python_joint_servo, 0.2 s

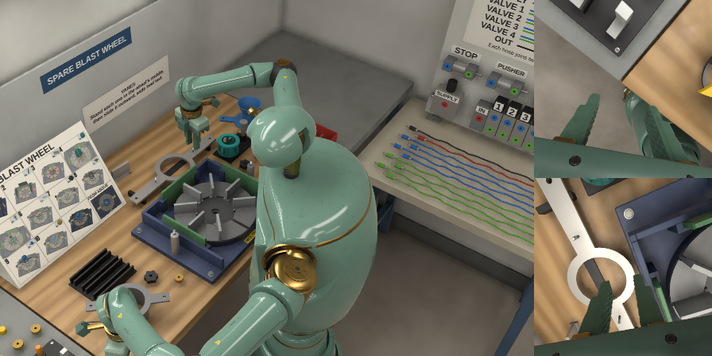R joints 76 91 -72 115 123 -106 10, 362 -462 123, 0 0 -100, -75 67 0, 26. L joints 113 61 -117 115 116 -88 72, 432 299 91, 1 -1 -100, -12 -99 1, 54. Torso joints 333. Base. Camera 143 1079 1438, -1 -73 -69, -100 -3 5
right.servo_j([1.330, 1.591, -1.252, 2.015, 2.143, -1.853, 0.170])
right.gripper.move(0.026)
left.servo_j([1.964, 1.062, -2.047, 2.012, 2.032, -1.530, 1.249])
left.gripper.move(0.054)
torso.move(0.333)
base.move(0.000, 0.000, 0.000)

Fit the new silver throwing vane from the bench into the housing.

right.servo_j([1.329, 1.596, -1.254, 2.014, 2.140, -1.845, 0.161])
left.servo_j([1.967, 1.058, -2.048, 2.015, 2.032, -1.532, 1.256])
base.move(0.003, 0.005, 0.033)
